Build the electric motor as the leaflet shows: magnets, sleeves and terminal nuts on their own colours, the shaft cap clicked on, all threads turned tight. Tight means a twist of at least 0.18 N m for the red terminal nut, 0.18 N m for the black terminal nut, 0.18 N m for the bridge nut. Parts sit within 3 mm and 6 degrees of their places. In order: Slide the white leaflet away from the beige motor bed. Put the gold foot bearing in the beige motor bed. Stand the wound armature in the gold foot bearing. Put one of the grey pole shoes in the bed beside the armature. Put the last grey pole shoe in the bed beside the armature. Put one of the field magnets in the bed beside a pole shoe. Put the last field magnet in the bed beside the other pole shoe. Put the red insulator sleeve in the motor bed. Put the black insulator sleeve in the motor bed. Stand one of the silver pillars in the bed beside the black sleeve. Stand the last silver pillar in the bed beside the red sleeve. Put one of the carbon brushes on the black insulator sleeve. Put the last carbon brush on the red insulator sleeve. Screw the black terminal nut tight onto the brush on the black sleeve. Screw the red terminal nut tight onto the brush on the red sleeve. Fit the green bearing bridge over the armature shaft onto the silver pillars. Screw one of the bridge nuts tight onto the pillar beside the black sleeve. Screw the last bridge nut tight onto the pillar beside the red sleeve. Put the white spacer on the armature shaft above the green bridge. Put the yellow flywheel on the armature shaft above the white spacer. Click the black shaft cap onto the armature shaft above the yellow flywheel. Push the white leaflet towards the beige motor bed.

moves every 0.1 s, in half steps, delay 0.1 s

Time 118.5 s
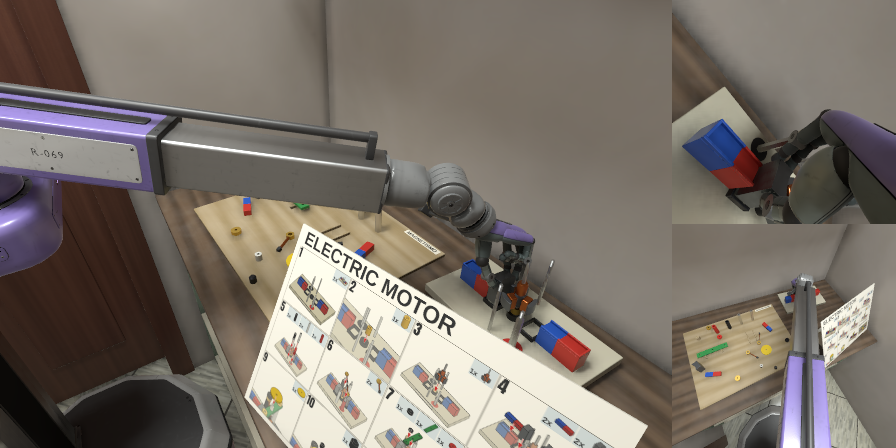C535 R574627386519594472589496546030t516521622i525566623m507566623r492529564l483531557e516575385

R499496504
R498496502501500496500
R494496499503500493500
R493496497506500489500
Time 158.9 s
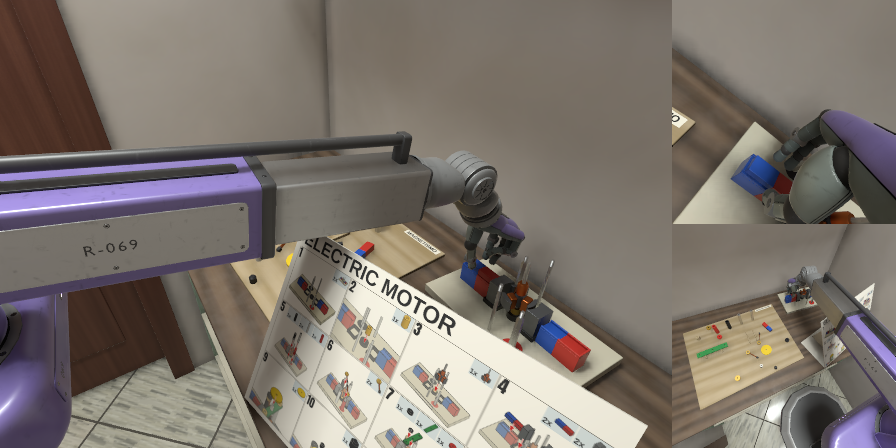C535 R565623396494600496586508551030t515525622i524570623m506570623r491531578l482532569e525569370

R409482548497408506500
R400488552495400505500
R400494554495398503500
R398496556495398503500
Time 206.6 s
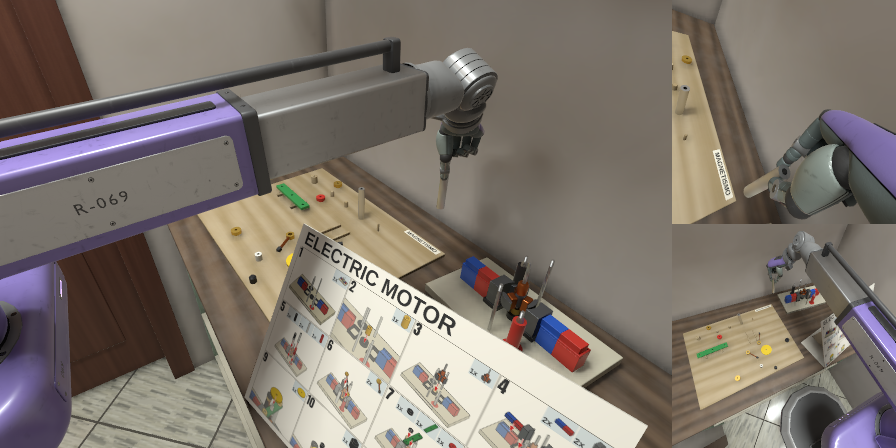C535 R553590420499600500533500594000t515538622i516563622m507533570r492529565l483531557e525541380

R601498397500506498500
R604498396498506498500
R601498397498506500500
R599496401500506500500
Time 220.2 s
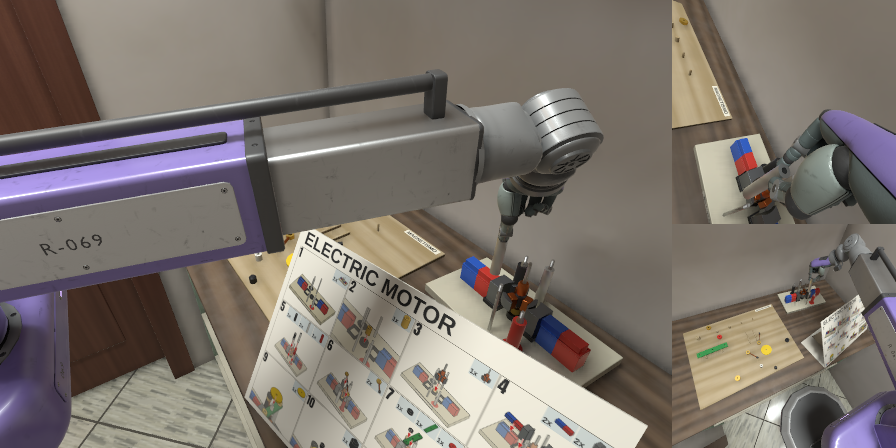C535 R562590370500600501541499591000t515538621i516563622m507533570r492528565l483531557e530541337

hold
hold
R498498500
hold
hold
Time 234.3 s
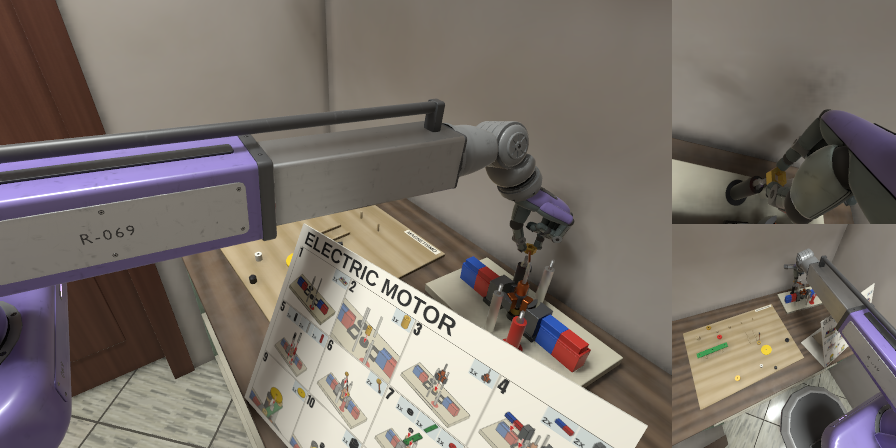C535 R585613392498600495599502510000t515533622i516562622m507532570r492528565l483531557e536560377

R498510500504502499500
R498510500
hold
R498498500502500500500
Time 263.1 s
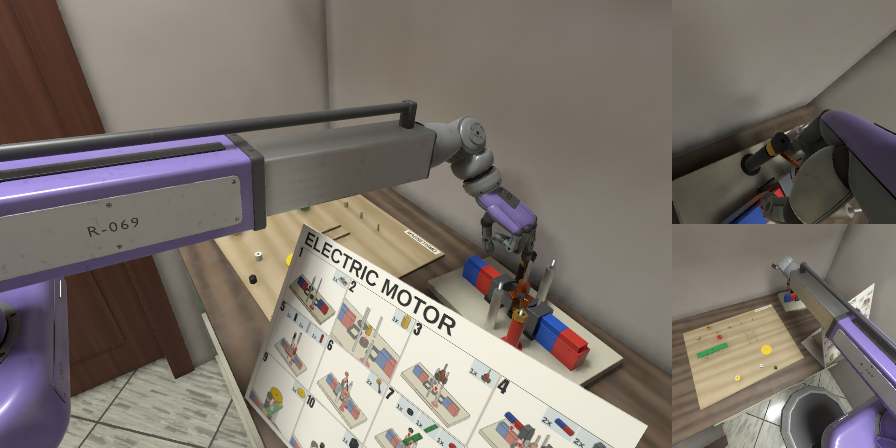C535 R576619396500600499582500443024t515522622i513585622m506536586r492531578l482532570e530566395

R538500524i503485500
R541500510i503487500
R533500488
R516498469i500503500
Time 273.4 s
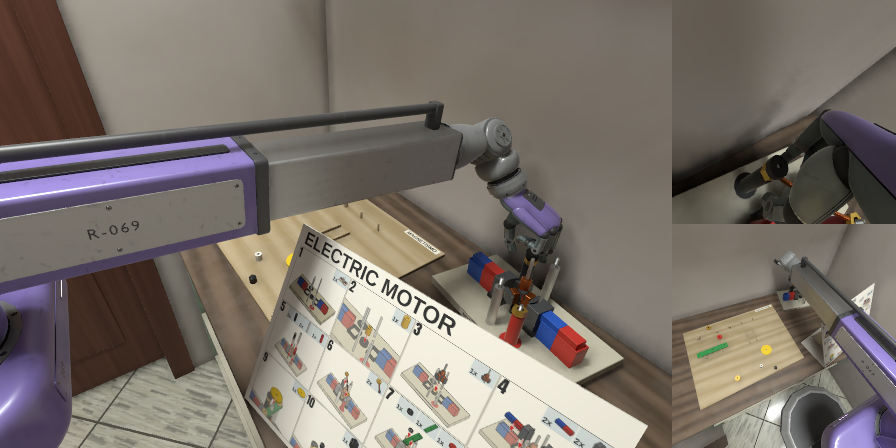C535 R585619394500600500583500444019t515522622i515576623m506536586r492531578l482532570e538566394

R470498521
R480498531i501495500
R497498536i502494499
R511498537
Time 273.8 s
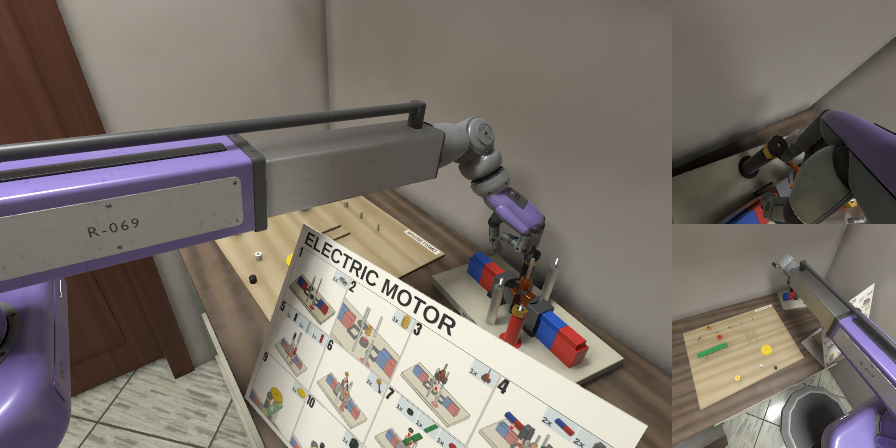C535 R579619396500600500583500444019t515522622i514576623m506536586r492531578l482532570e533566396

R526498523
R531498510i500502501
R532498492i499503501
R528498481
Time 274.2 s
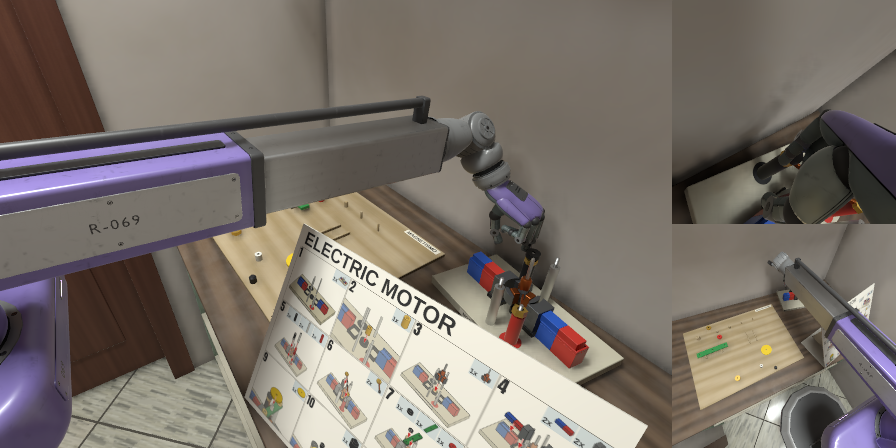C535 R583619402500600500583500444017t515522622i516570623m506536586r492531578l482532570e537566401

R516498469i499505500
R506496460i498509500
R490496457i497512500
R475496461i497510500
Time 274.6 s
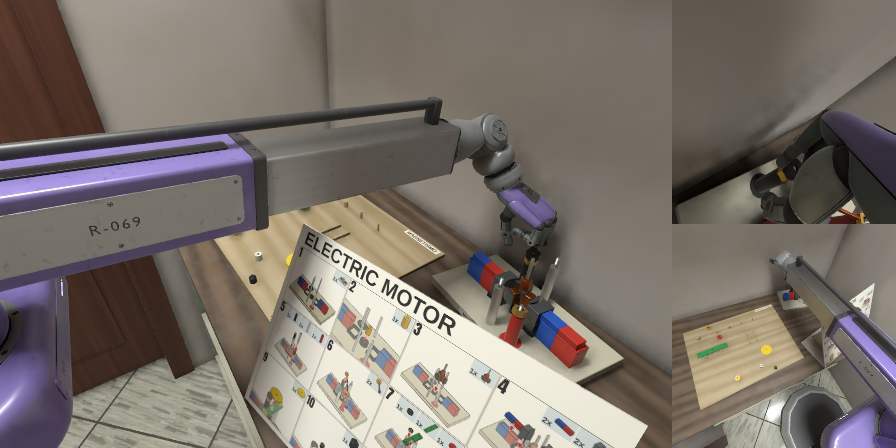C535 R587619399500600500584500445016t515522622i517569623m506536586r492531578l482532570e540566398

R465498481i498503499
R464500499i499499499
R470500517i499497499
R479498526i500496500
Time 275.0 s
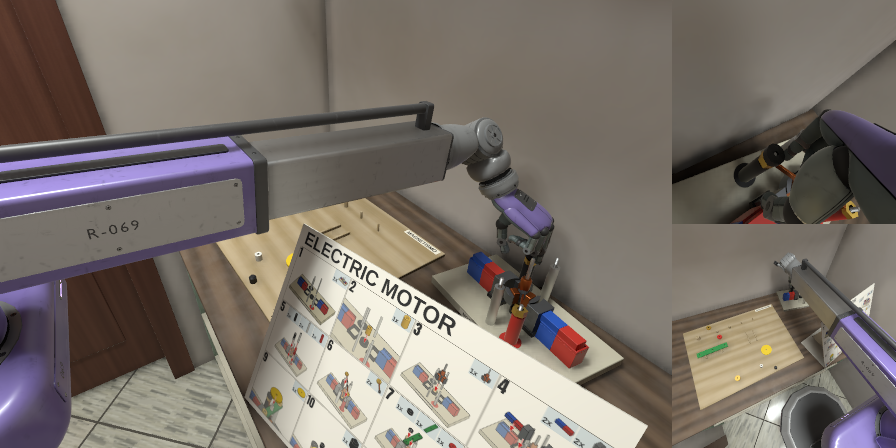C535 R582619394500600500583500444021t515522622i514579623m506536586r492531578l482532570e535566393

R494498531i501494500
R507498536i501492500
R524498535i501491500
R536498533i502492500
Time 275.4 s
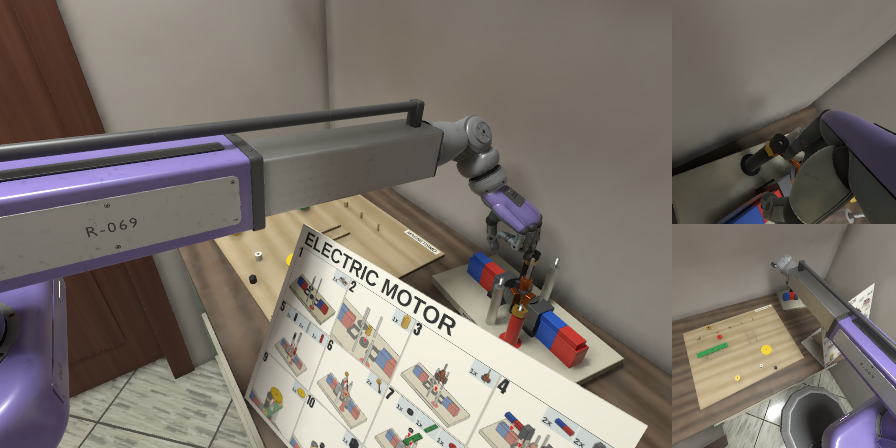C535 R579619397500600499582500442021t515522622i513578622m506536586r492531578l482532570e533567397

R540500506i500500501
R532498484i500502501
R520496469i500503500
R507498463i499506500
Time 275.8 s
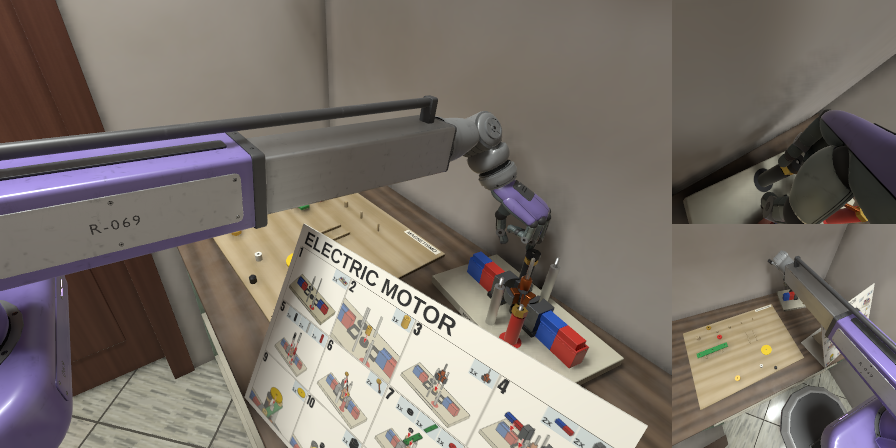C535 R586619401500600500583500444015t515522622i516568623m506536586r492531578l482532570e539566400

R492498458i498510500
R477498459i497510500
R465496473
R463498493i498498500
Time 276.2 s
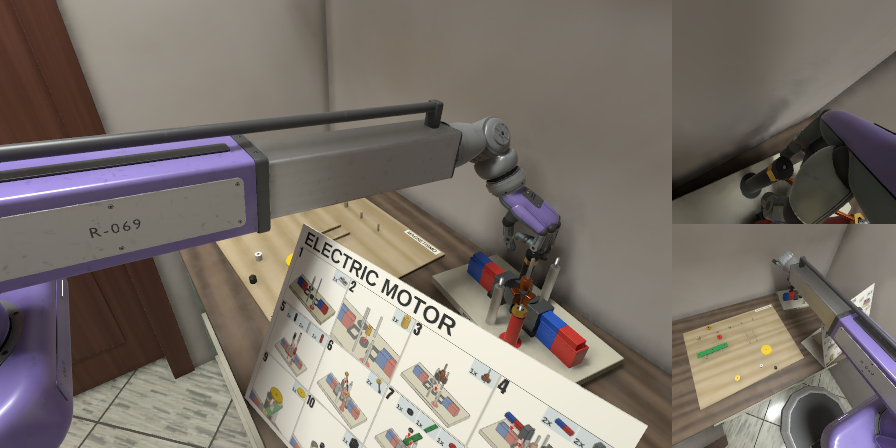C535 R586619395500600500583500445021t515522622i515579623m506536586r492531578l482532570e539566394

R467498512i499497500
R475500524i500495500
R488498530i501494500
R501498535i501492500
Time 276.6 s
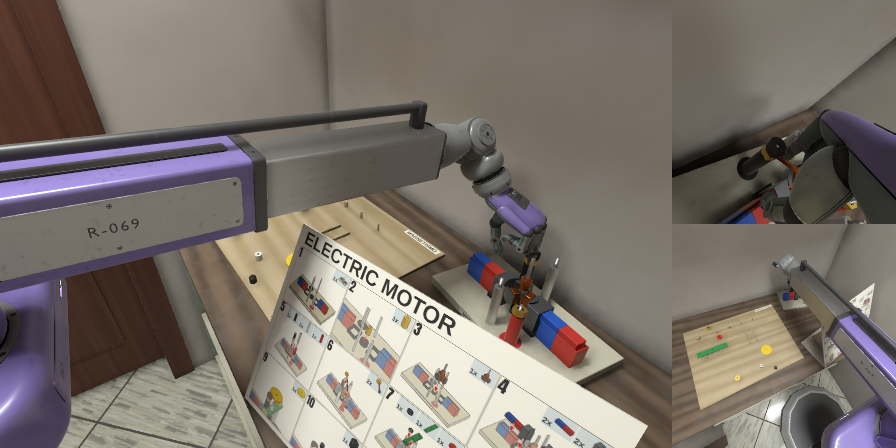C535 R580619396500600500583500444021t515522622i513580623m506536586r492531578l482532570e533566395

R520498534i501492499
R533498531i501495499
R536500505i501500500
R532498490i500503501
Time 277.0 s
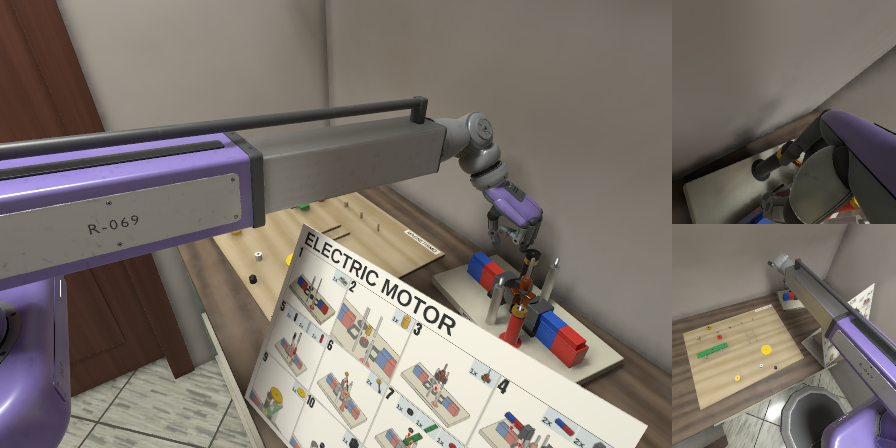C535 R582619402500600500583500444017t515522622i515570622m506536586r492531578l482532570e536566401

R529496489
R526496493i499507501
R519496485i499507500
R511498474i500502500
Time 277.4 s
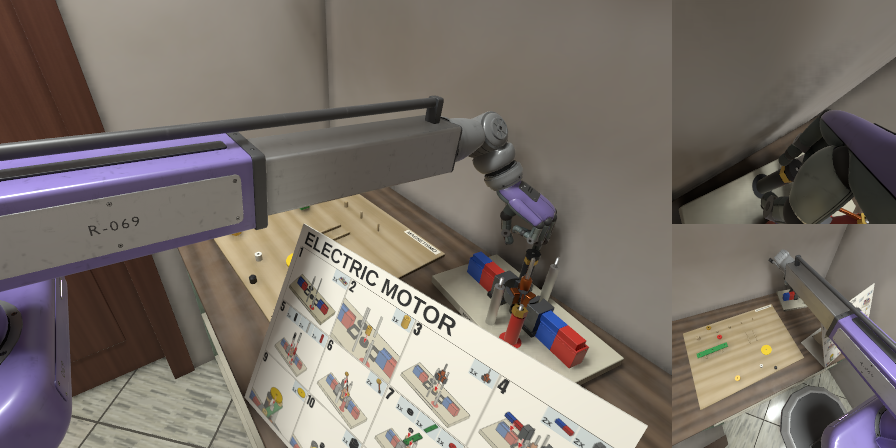C535 R588619401500600500583500444017t515522622i515572623m506536586r492531578l482532570e541566400

R501498464
R493498464i500499500
R492498476
R494498489
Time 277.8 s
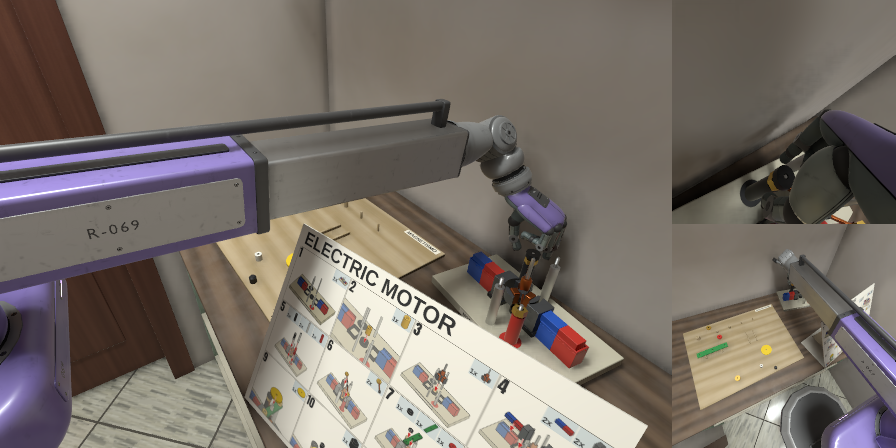C535 R589619395500600500583500444018t515522622i515574623m506536586r492531578l482532570e542566395

hold
hold
hold
R504498499489500502500
R506498499479496504500
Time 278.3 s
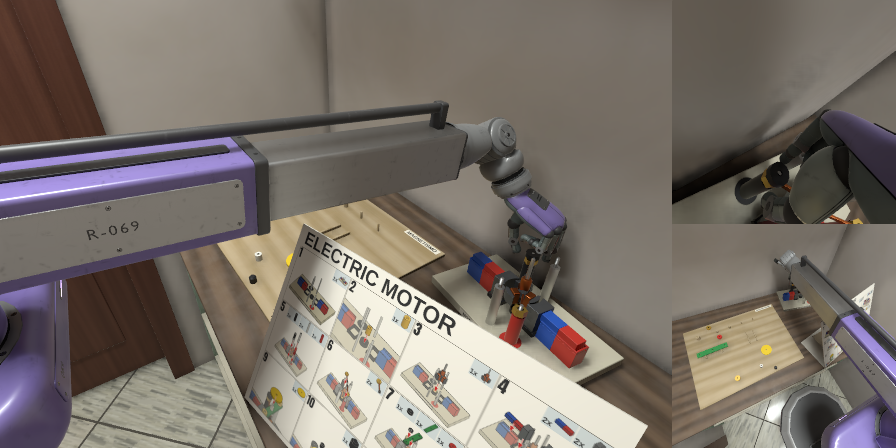C535 R588619394500600500583500444018t515522622i515574623m506536586r492531578l482532570e541566394

R506498503471468503500
R499498504474436499500
R496498501482416499500
R496498497492410498500
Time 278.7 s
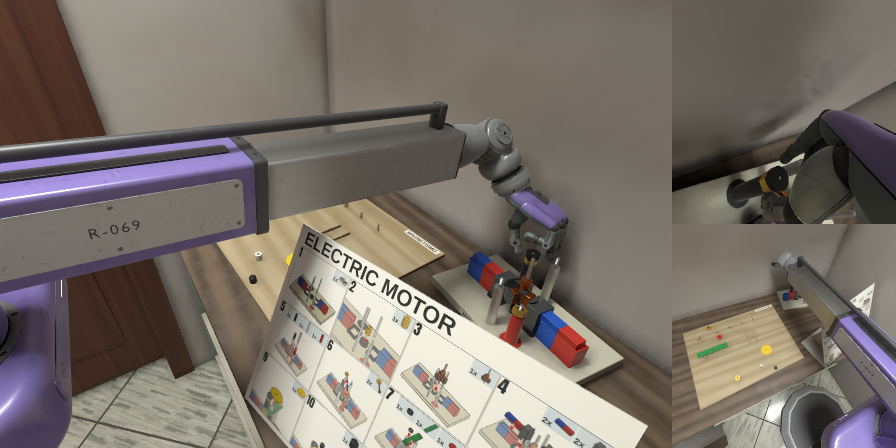C535 R589619394500599484592493462018t515522622i515574623m506536586r492531578l482532570e541568397

R496498497500410498500
R497498495502408498500
R495498495504410499500
R497496495504408499500
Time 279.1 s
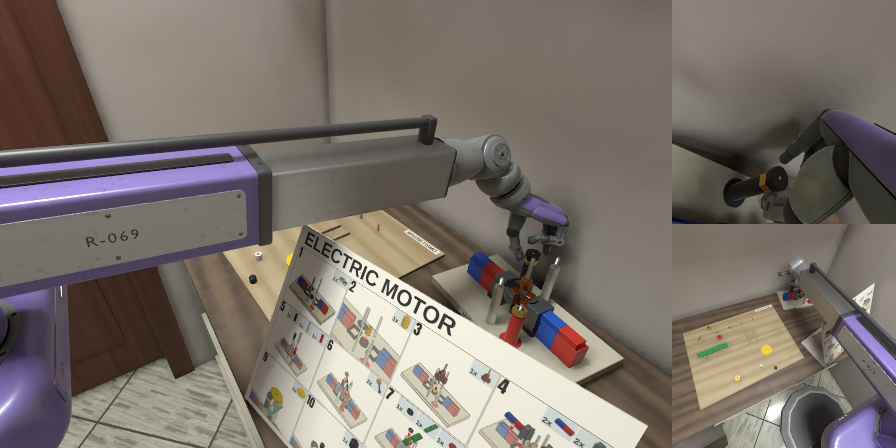C535 R589619395511598484598493520018t515522622i515574623m506536586r492531578l482532570e535568382

R497496495504408501500
R499496496504410501500
R499496494504408501500
R499496494504408501500
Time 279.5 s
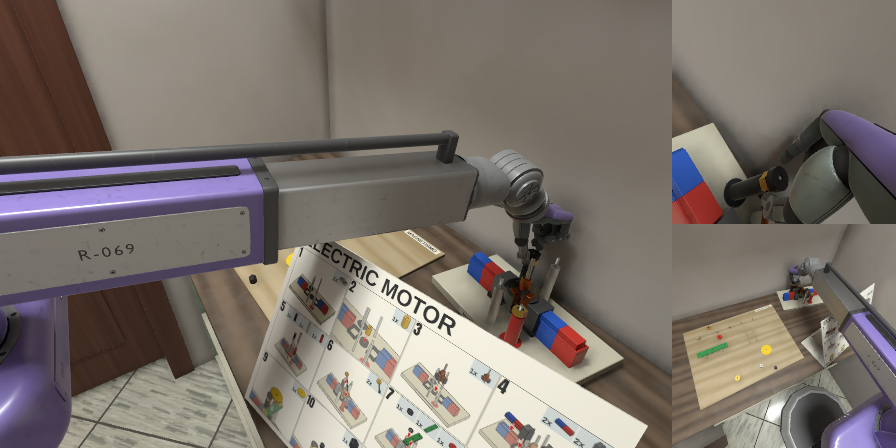C535 R589619395517598492570493571018t515522622i515574623m506536586r492531578l482532570e540568367

R499496494504408501500
R499498496504414501500
R499498496504442501500
hold
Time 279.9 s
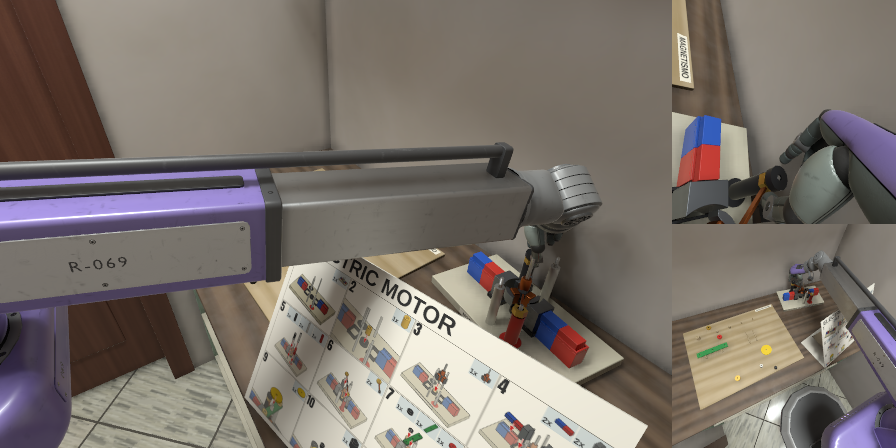C535 R589619394519598504518493598018t515522622i515574623m506536586r492531578l482532570e554568357

hold
R498496500
hold
Rt500504500i500491500
Rt500505500i501490499
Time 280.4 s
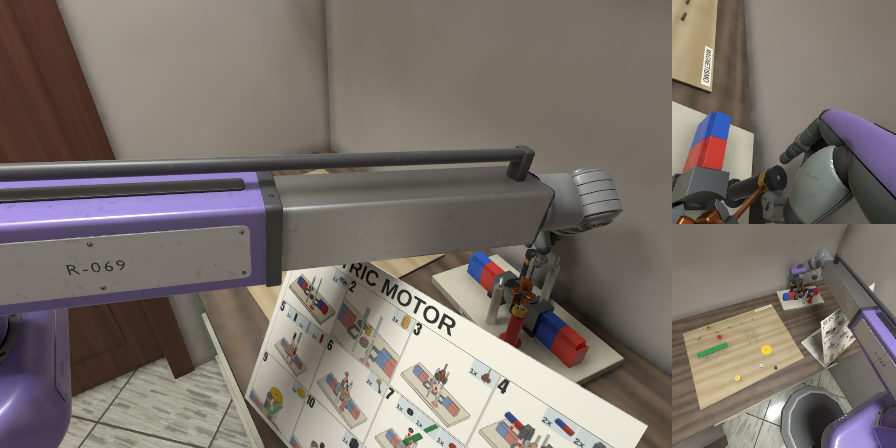C535 R589619394517598507507491599018t515522622i515574623m506536586r492531578l482532570e558568356

Rt500505500i501491499
R498498500t500505500
Rt500505500i499504501
Rt500503499i500501500
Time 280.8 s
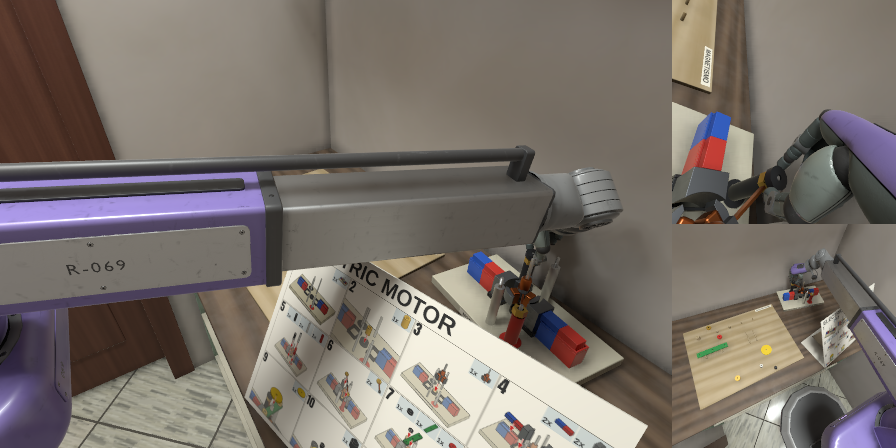C535 R589619394517598507507491599008t515527622i516564622m506536586r492531578l482532570e558568356

Rt501513496i501489498m500499497r500499497l501500498
Rt502523491i503478494m500498496r500499496l501499496
Rt503526489i504476492m500498496r500499496
Rt503528488i504476491m500498496r500499496l501499496
Rt503528488i504475491m500498496r500499496l501500496
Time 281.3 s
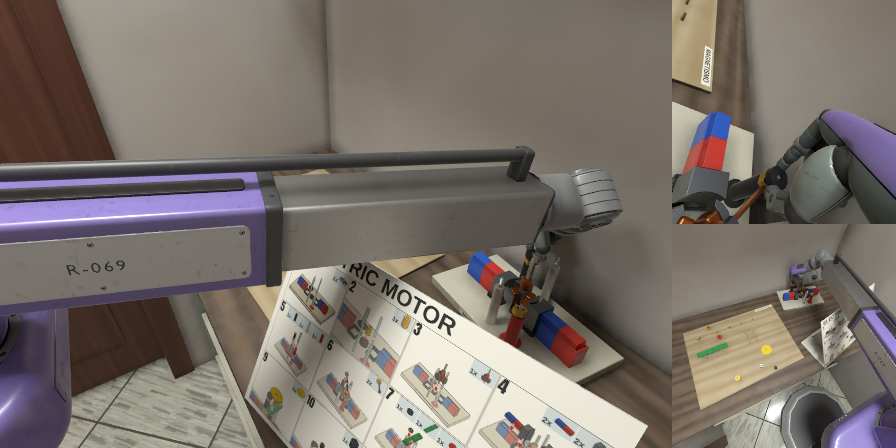C535 R589619394517598507507491599004t515529622i516562622m506534582r492530575l483531566e558569356

Rm500499496r500499496l501500496
Rt504528488m501499496r500499496l501500496
Rt507528488m501499496r500499496l501500496
Rt510528488i496476491m500499496r500499496
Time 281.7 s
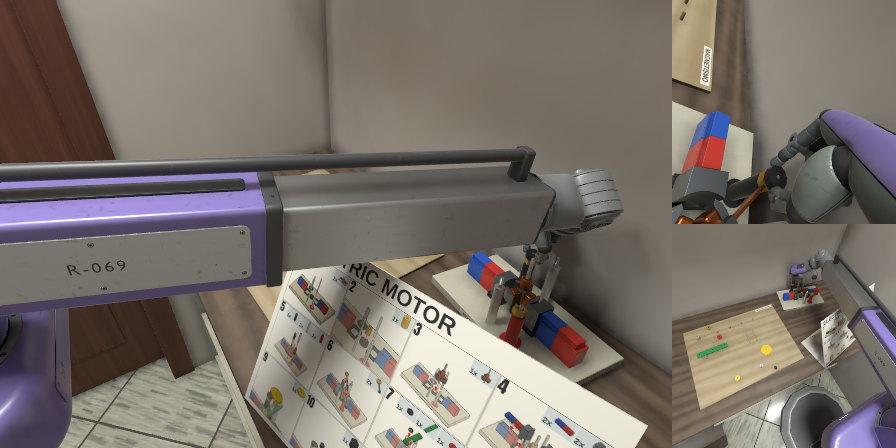C535 R589619394517598507507491599001t510530621i524560622m507533577r492529570l484531561e558569356

Rt511529488m500499496r500499496l500500497
R496498499500512500500t512529487m500500496r500500496
R498498500500532500500
R498498502500548500500t512529488m500501498
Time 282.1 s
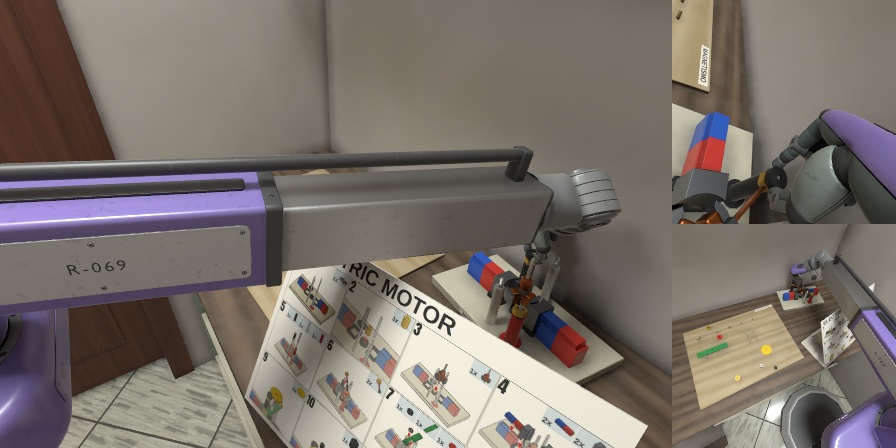C535 R589619394517598507511491599002t512530622i521561622m507532572r492528566l483531557e557569356

R498498502500552498500
R498498502500552498500t511529487m500500498r500501498
R498498502500554500500
R496498501500554500500
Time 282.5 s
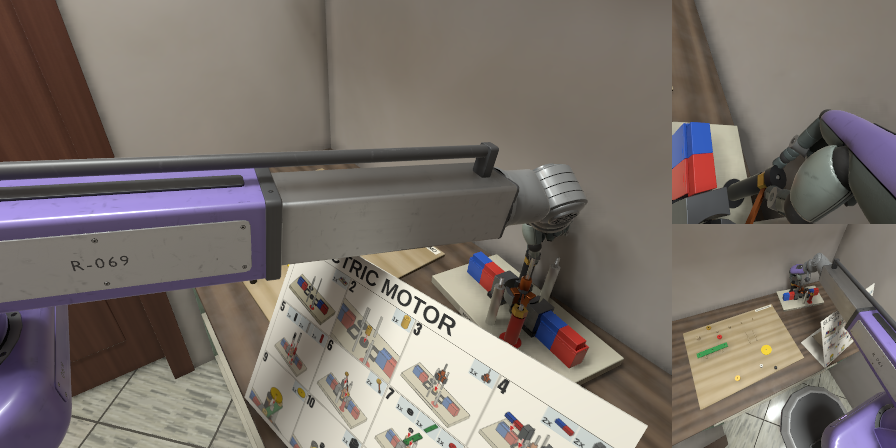C535 R589619394519598501543491590003t514529622i521561623m507532570r492529565l483531557e548568359

R496498501500554498500t511529487
R498498502500554498500
R497498504500554500500
R497498504498552500500
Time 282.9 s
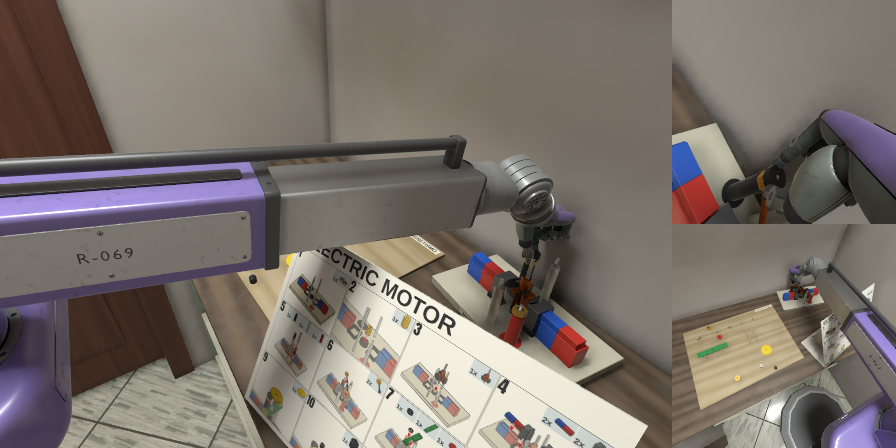C535 R590619394518598494572491569003t517529622i521562623m507532570r493529564l483531556e540568365

R497498504498554500500
R497498504498554498500
R497498504500554498500
R497498504500552498500
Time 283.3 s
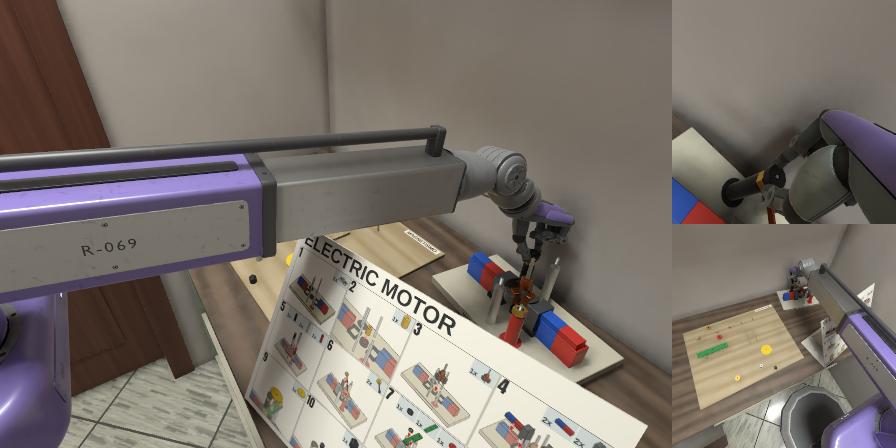C535 R590619394514598488591492540003t517529622i520562623m507532570r493529564l483531556e536568374

R497498504500552500500
R499498504500554500500t510529487
R499498504498554500500
R499498504498554498500
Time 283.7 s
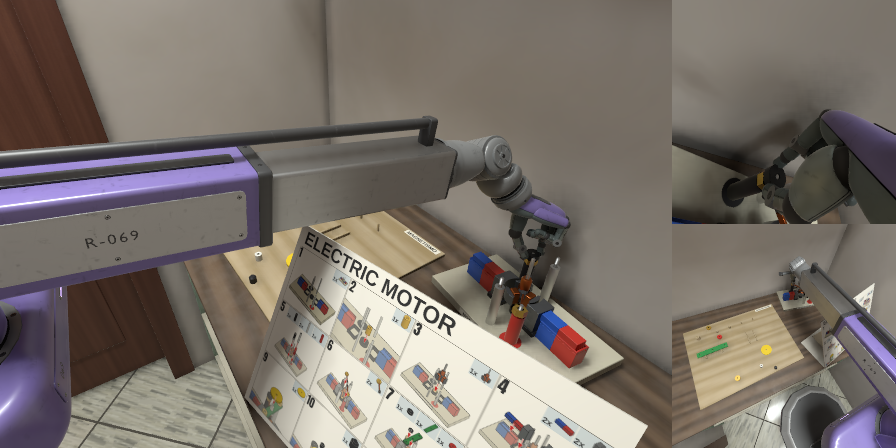C535 R589619394509598484599492507003t518529622i520562623m507532570r493529564l483531556e535568383

R499498506498554500500
R501498506500554500500
R501498504500554500500
R501498504500554498500
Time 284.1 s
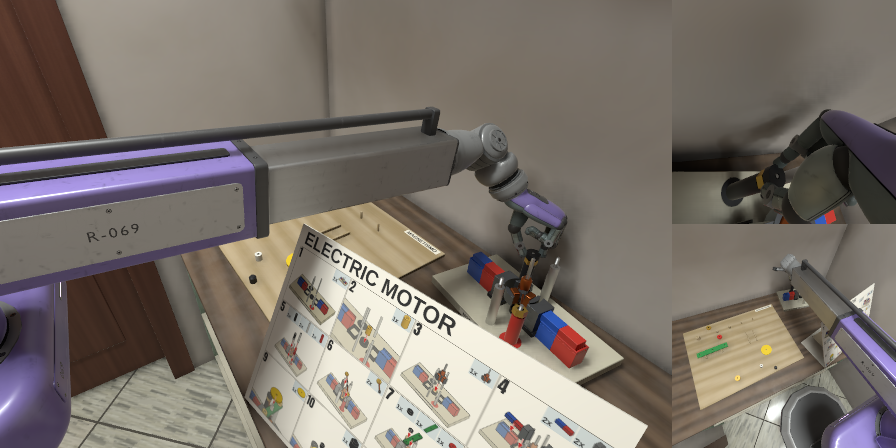C535 R589619394503598481596492472003t519529622i520562623m507532570r493529564l483531556e538568393

R501498504498552500500
R501498504498540500500
hold
hold
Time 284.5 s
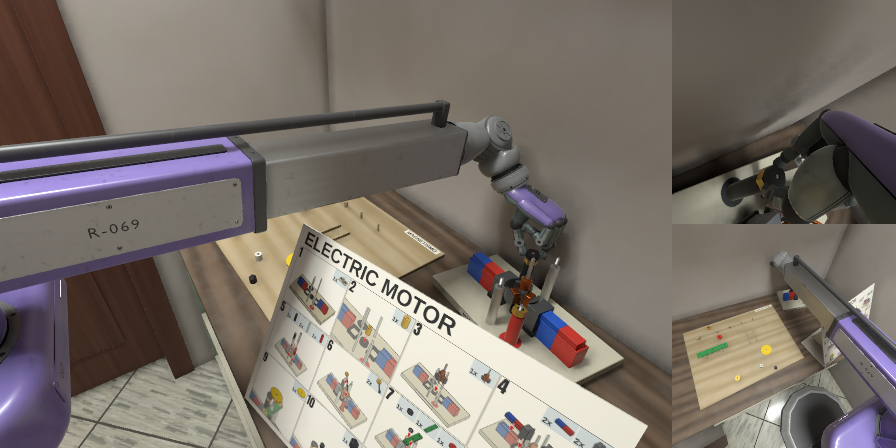C535 R589619394497598480583492446003t519529622i520562623m507532570r493529564l483531556e544569402

hold
R500498500
hold
R500498500
hold
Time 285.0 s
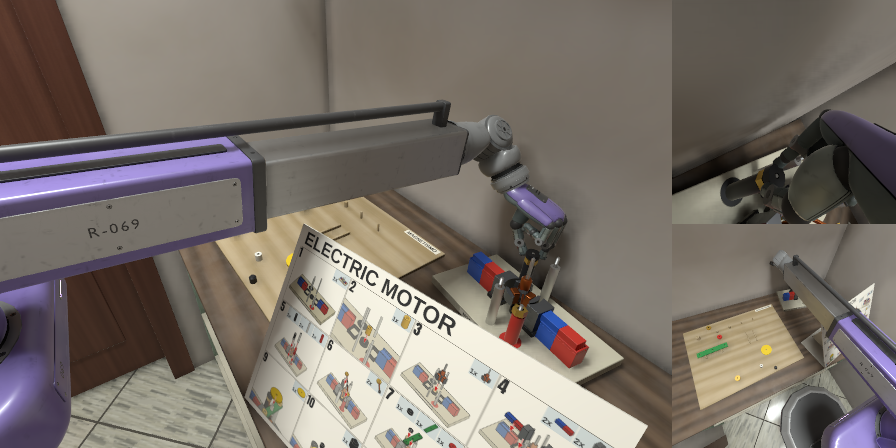C535 R589619393497598480583491445003t520529622i521562623m507532570r493529564l483531556e544569402

R498498498
hold
hold
R500498500
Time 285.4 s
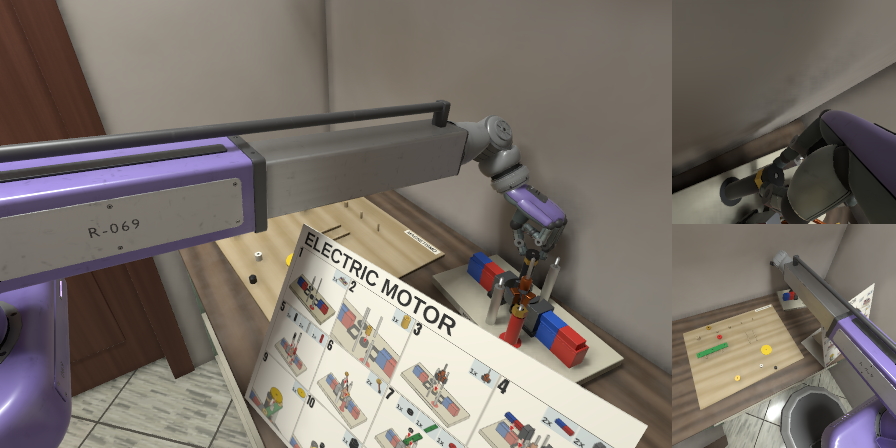C535 R589619393497598480583491445003t521529622i521562623m507532570r493529564l483531556e544569402

R498498498
hold
hold
hold
